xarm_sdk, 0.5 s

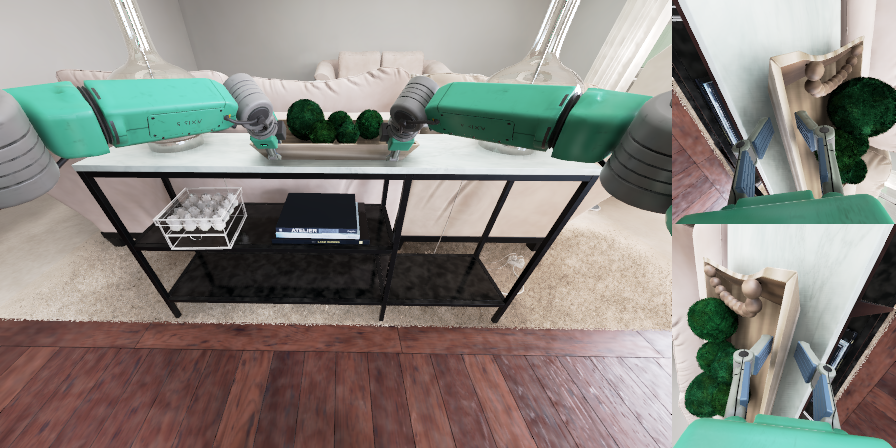R 802 -152 654, 74 -1 -67, -67 1 -74, 30. L 805 167 657, 73 -1 -68, 68 -1 73, 30. Base. Head 0 36. Camera 132 0 894, 80 0 -59, 0 -100 0
right.set_servo_cartesian([801.7, -152.3, 653.9, -132.4, 0.1, -90.5])
right.set_gripper_position(218)
left.set_servo_cartesian([805.4, 166.6, 656.6, 132.8, 0.2, 89.0])
left.set_gripper_position(218)
base.move(0.0, 0.0, 0.0)
head.move(0.0, 36.1)

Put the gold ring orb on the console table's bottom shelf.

right.set_servo_cartesian([774.4, -155.6, 698.5, -132.9, -1.4, -90.5])
right.set_gripper_position(240)
left.set_servo_cartesian([768.7, 170.3, 696.3, 132.8, 0.2, 89.0])
left.set_gripper_position(240)
base.move(0.0, -0.2, 0.0)
